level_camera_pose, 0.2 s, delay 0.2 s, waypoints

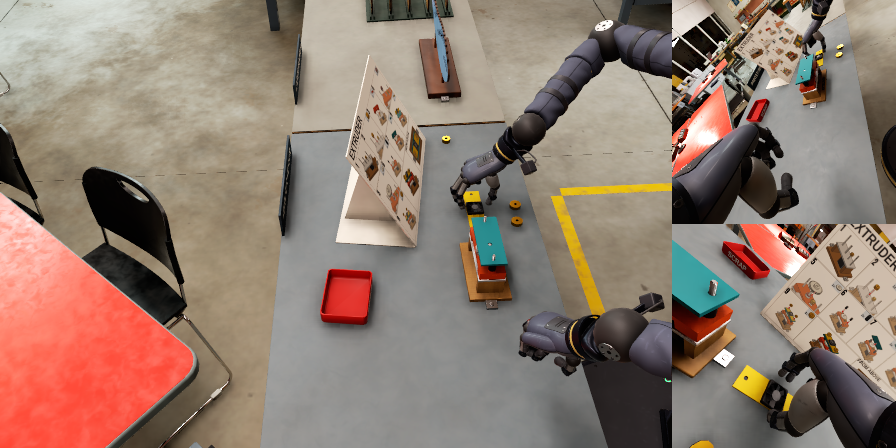R 265 1050 1128, 0 100 0, -100 0 0, 49, tips 15 15 124, 23 79 126, 6 78 126, -10 41 57, -22 41 52. L 290 921 595, 0 100 0, 57 0 -82, 13, tips 18 -27 106, 17 -67 107, 6 -44 74, -10 -40 66, -22 -39 60. Base. Camera 1923, -5 70 71, 100 7 0
R566762532500600500400500500049t500500500i500500500m500500500r500500500l500500500 L573730399500600500557500418013t500500500i500500500m500500500r500500500l500500500 B500500500

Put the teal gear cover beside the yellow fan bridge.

R566744520500600500400500499064t500493500i500508500m500508500r500499505l501499506 Li501500500l501500500
